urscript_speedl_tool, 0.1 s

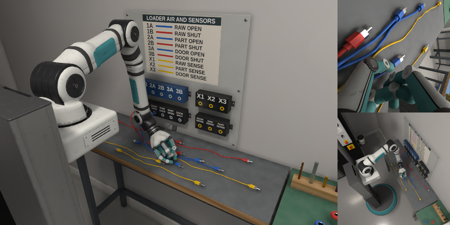R -6 739 946, 55 68 -48, -46 -23 -86, 21, tips 0 -14 145, -13 4 120, 15 22 108, -8 11 146, 20 7 92. Base. Camera 1646, -2 46 89, 100 4 0

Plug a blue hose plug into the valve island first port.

speedl(in_tool([0.010, -0.001, 0.015, -0.09, -0.02, 0.09]), a=5)
rq_move(222)
set_thumb([0.000, 0.000, 0.000])
set_index([0.000, 0.000, 0.000])
set_middle([0.000, 0.000, 0.000])
set_ring([0.000, 0.000, 0.000])
set_little([0.000, 0.000, 0.000])
set_base([0.000, 0.000, 0.00])
